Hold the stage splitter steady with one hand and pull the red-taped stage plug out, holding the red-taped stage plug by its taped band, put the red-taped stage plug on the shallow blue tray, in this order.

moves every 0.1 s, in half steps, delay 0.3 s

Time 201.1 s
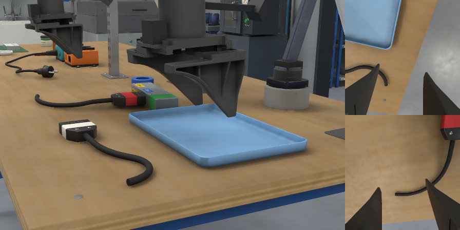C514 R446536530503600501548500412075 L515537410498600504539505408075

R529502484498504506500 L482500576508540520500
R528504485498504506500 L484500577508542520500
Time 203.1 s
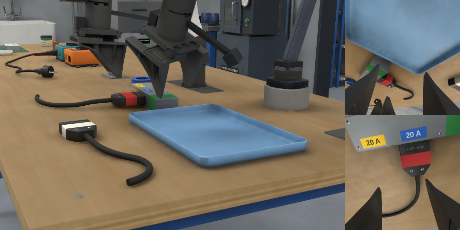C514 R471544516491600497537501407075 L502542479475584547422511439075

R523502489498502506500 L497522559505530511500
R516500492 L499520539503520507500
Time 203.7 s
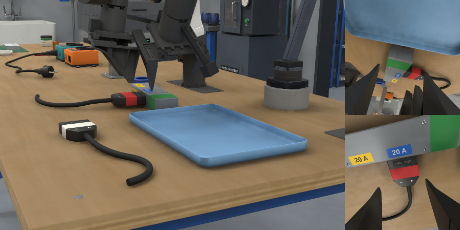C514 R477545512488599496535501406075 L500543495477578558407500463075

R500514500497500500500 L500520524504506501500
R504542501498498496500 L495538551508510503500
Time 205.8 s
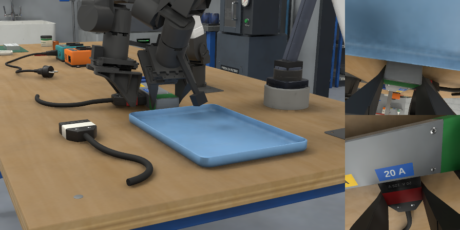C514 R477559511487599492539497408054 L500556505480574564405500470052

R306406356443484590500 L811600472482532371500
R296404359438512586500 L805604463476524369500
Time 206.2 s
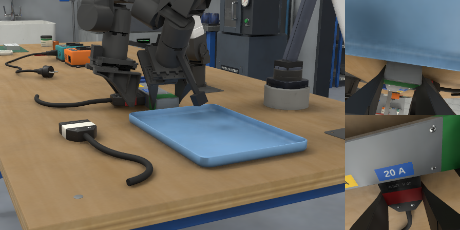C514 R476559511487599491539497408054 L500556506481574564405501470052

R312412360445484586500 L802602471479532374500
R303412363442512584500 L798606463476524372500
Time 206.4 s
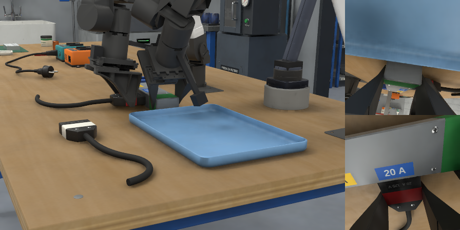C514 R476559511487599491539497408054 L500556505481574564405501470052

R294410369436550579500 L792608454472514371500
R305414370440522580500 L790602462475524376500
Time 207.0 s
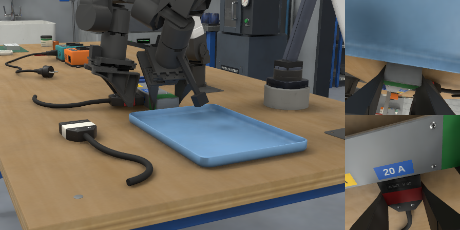C514 R476559510487599490539496408054 L500556505480574564405502469052

R327422374451484578500 L787602470481532383500
R500500500500498500500 L500498500500500500500
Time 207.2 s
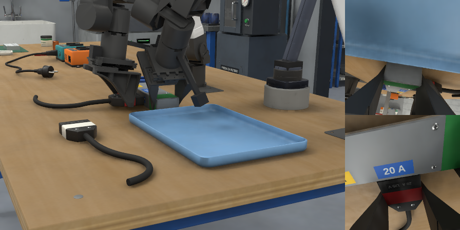C514 R475559511486599491537497407054 L500557505480574564405502468052

hold
hold
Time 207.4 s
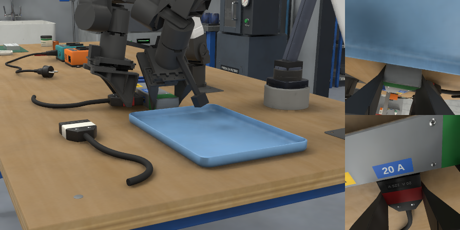C514 R475559511486599491536497407055 L500557505480575564405502468052

hold
hold
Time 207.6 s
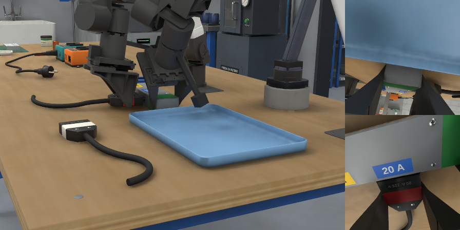C514 R476559511487599492537497407054 L499556505478574563405500467052

R443482456481504526500 L604554489492514457500
R394466421467504545500 L688594475486522421500
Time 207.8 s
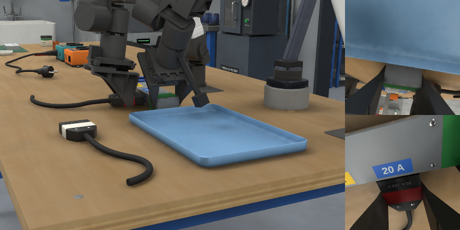C514 R476559512488599492538498407054 L498556505477574563406499466052

R352440387455490569500 L758604473484532395500
R317416361445484586500 L808606475485536373500
R299410361437520585500 L813608466480530370500
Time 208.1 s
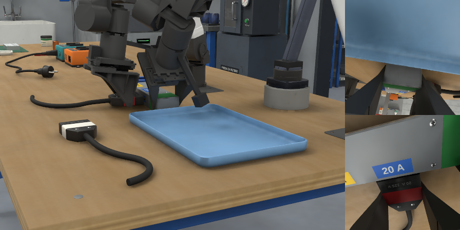C514 R476559511487599492537497407054 L498556505478574563406500467052

R292410365433550580500 L804608457476524369500
R303412366439524582500 L803606462479528372500
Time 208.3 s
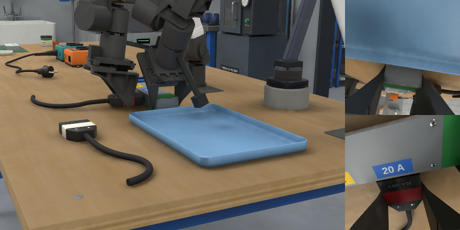C514 R475559510486599491541497409054 L499557505479574563405501468052

R317414361447484585500 L804602467482534374500
R310414364441510583500 L800604462478526373500
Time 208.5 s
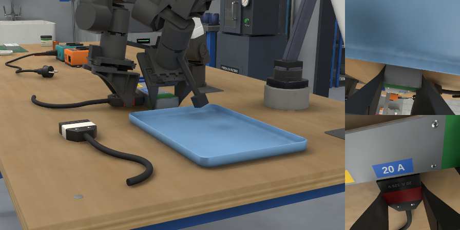C514 R475559510485598491539497408054 L500557505480575563405501468052

R300416371435548577500 L795608456476520372500
R310418371441524578500 L796606461478526373500
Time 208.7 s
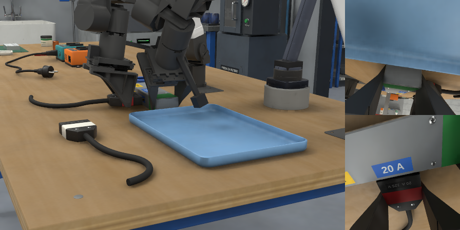C514 R474559510485598491538497408054 L500557505480575564405501469052

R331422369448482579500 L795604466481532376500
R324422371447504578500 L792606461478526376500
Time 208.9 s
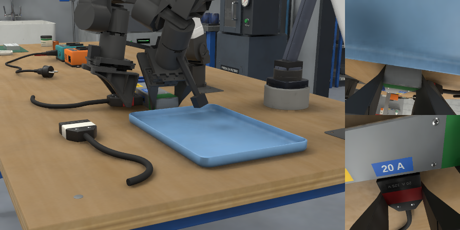C514 R474559510485598491539497408054 L500557505480575563405501469052

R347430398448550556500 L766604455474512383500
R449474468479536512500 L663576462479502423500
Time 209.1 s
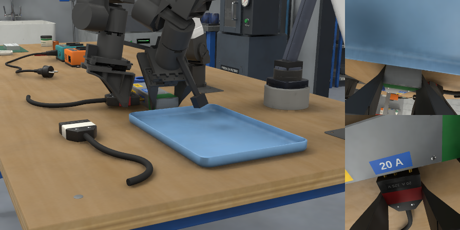C514 R473559510484598490537497407054 L500557505480575564405501469052

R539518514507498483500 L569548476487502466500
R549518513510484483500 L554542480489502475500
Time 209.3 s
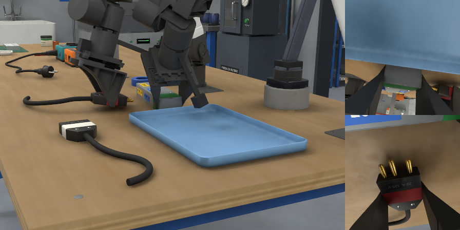C514 R458554500463590477537491407056 L504557507486574566403504476052

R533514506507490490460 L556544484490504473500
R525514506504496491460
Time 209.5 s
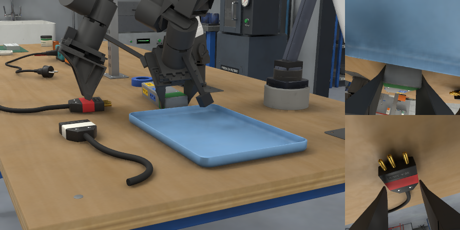C514 R457553501462590479530491405049 L504556506486574566404505474052

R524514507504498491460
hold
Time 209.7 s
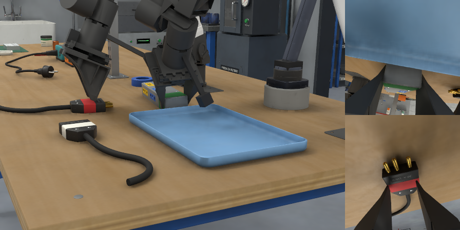C514 R460554501465591479535492407044 L503556506485574566404504474052

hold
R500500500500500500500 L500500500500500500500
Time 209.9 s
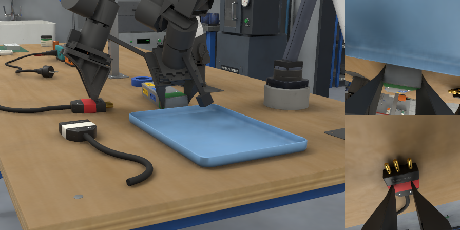C514 R460554501466592479535492407006 L503556506485574566404504474052

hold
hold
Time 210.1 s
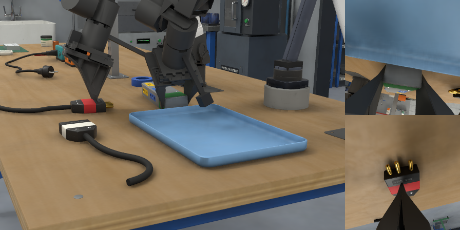C514 R460554502466592480535492407000 L503556506484573566404503473052

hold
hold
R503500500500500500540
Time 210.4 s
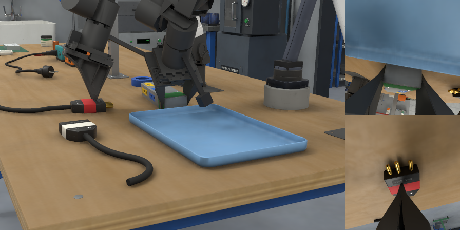C514 R460554502466592480535492407000 L502556506484574566404503473052

R503500500500500500540
R502502501500500500540
R502502504501500498540
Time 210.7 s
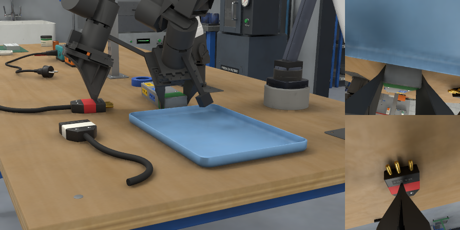C514 R460554501466592479535492407007 L502556506484574566404503473052

R505504506504500498528
R507506507
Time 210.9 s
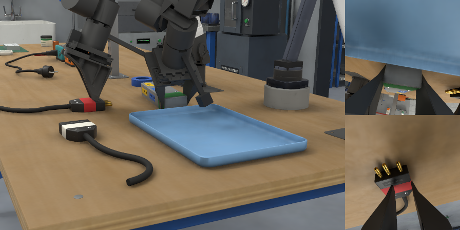C514 R460554501466591478535491407047 L502556506484574566404503473052

R503510510506500495500
R494522505515502486500
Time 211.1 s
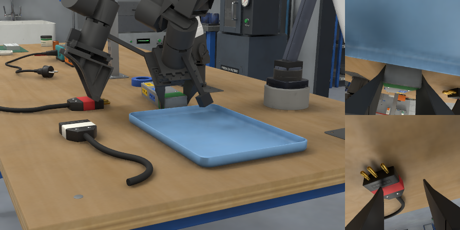C514 R460553500466591478535490407075 L502556506484574566404503473052

R488534499522502476500
R485542497521502478500
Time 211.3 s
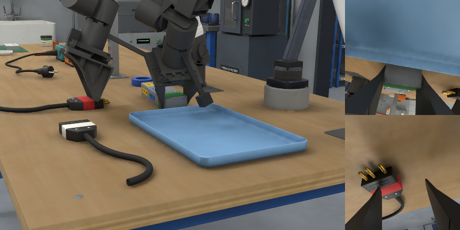C514 R459554501466592478535491407075 L502556506484574566404503473052

R485546497512508484460
R484544496503512490460
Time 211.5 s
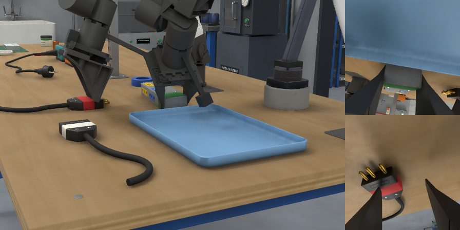C514 R459555501473595485537496407074 L502556505483574566404503472052

R484540496500512493460
R493538485496508495460
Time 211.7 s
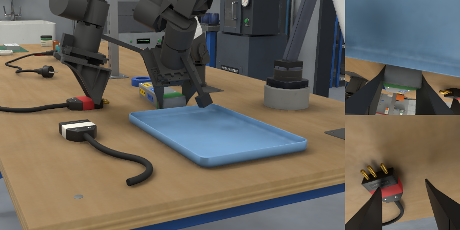C514 R459555501476596488538498408072 L501556505483574566404503472052

R501538481495504494467
R503540492500504493500
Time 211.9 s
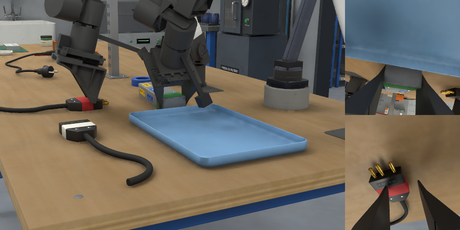C514 R457555502476597491535500406033 L501556505483574566404503472052

hold
hold
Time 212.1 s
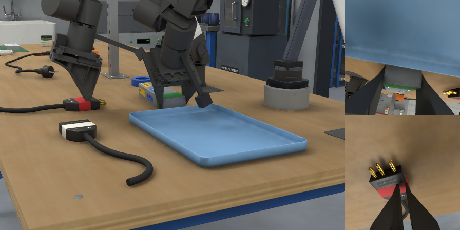C514 R456555501475596488535498406000 L501556505483574566404503472052

hold
R504506498504492488500
R503476502504482484540
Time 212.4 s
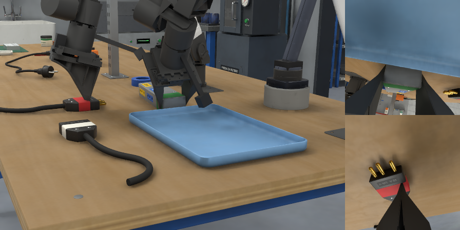C514 R457555501475596488535498406000 L501556505483574566404503472052

R494466508506482485540
R481478513503492492540
R476494517502498497540
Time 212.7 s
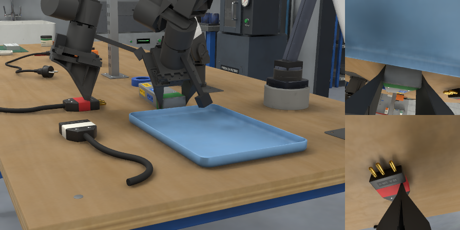C514 R457553501478597488538497407000 L501556505483574566404503472052

R480502515501500498533
R485504507
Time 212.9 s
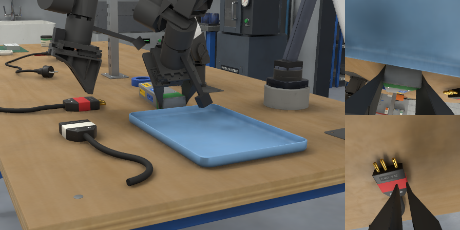C514 R457550502483598489543497410037 L501556505483574566404503472052

hold
hold
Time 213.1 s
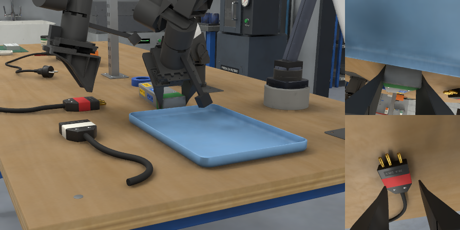C514 R455549504483598489543498410074 L501556505483574566404502472052

hold
R493524500501496496500
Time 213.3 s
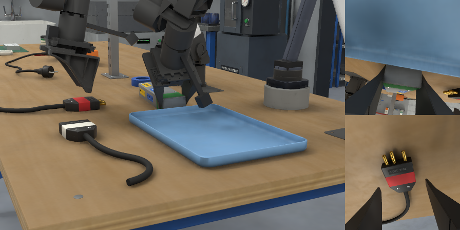C514 R454549505483598490543498410075 L501556505483574566404502472052

R490544503502494494500
R490556503
R495556504500496497500
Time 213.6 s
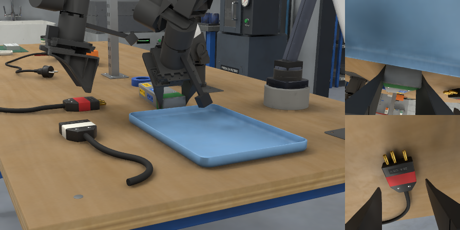C514 R454550505483598490543498410075 L501556505483574566404502472052

R499548504
R501538506502498497460
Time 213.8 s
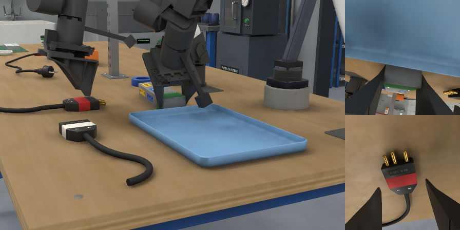C514 R453553505485598490545497411075 L501556505483574566404502472052

R499522504502500497460
R498508503501500498460
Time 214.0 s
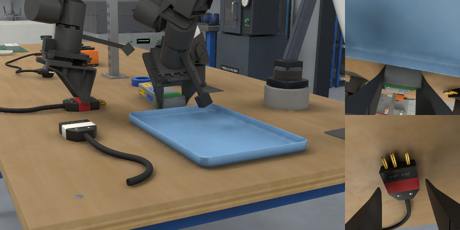C514 R452558504485598489546497411075 L501556505483574566404502472052

R498504503501500498490
R498506503501500498490
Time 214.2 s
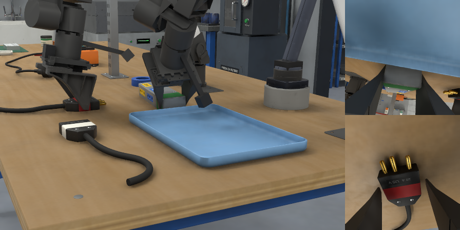C514 R452560504485598489546497411059 L501556505483574566404502472052

R498504503501500498490
hold
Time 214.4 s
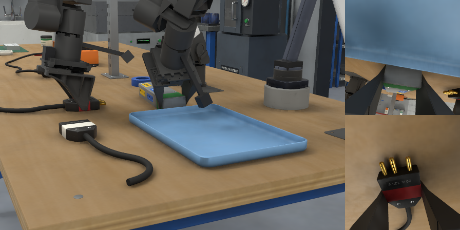C514 R452560505485598489546497411054 L501556505483574565404502472052

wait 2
R499498502501502498500 L510502507
R499492502501504498500 L508502503501502498523
R500486500502506501500 L508500503
R501482496502506501500 L508498503
R501478496500506503500 L509494501
R501474491500506503500 L511484495
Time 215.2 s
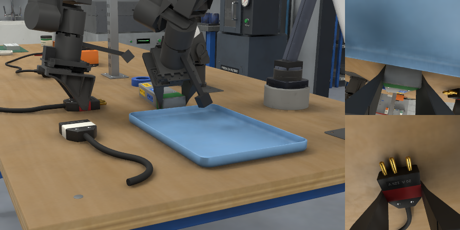C514 R453559505486598490545497411054 L501556505483574565404502472066

R504474488 L514462483501502498500
R504472484497504505500 L513440468501500498500
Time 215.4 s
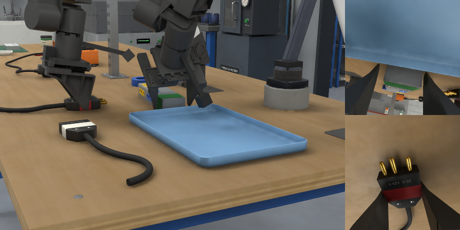C514 R453559505486599491543498410054 L501556504483574565404502472075

R507472483497504505500 L496438433500488500500
R511466481499506504500 L476450404500476500500
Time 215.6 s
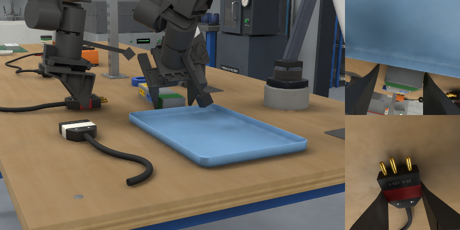C514 R453558505486599493542499409054 L502555504484574565404504472075

R523454472500508507500 L467462385501470498500
R535444461499510509500 L473466380501468496500
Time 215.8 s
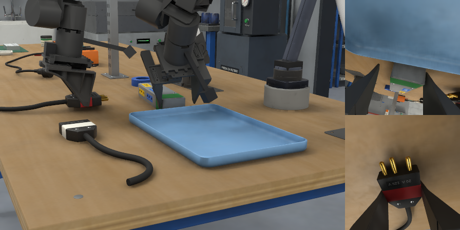C514 R454557504485599493541499409054 L504551500485575564404505471075

R556438446497514510500 L483466380501468496500
R571434435499518512500 L492466381501468496500
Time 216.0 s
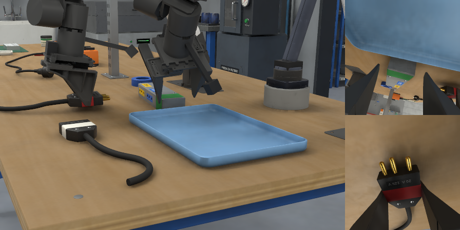C514 R456555503485599494539500408054 L502548490480576562408506462075

R582436426498520513500 L501466378502466497500
R586444424498520513500 L509466378502464497500
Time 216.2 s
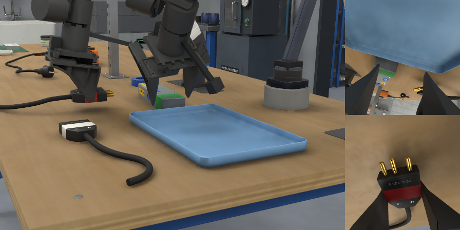C514 R460552499483598495536502407054 L499547478475577559413509452075

R590458427496520512500 L518466380502464497500
R591472428499520509500 L527468384502464494500
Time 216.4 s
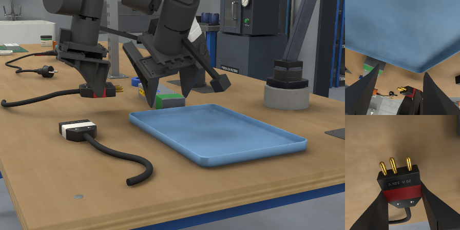C514 R467547493481598498530504405054 L499545467471578556419511443075

R594486427498520506500 L538468385502462494500
R597496427498520503500 L543466388503462495500
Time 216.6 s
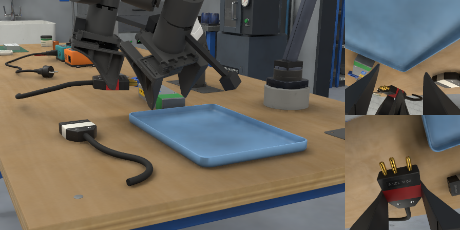C514 R475542486477597497524503403054 L500543455466578552427512433075

R599502428494522501500 L552466390503462495500
R600510429493522500500 L560466393505460494500
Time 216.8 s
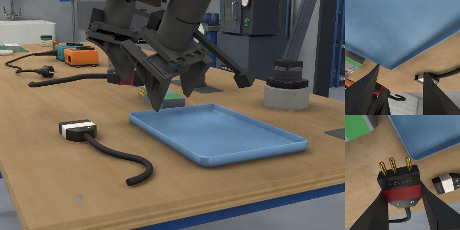C514 R484540479475597498517503402054 L503542444462579548436515425075

R595524433492524497500 L567464400505460496500
R588540435494524495500 L568464409504462498500
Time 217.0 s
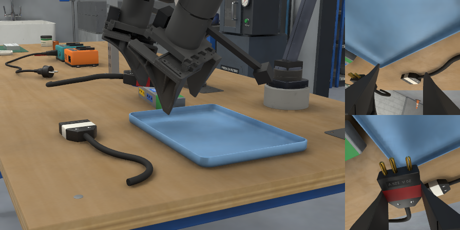C514 R493540473475597499510502401054 L507539433458580543446517417075

R568554450496524495500 L560468430504468498500
R549560466501522496500 L547474452503476500500
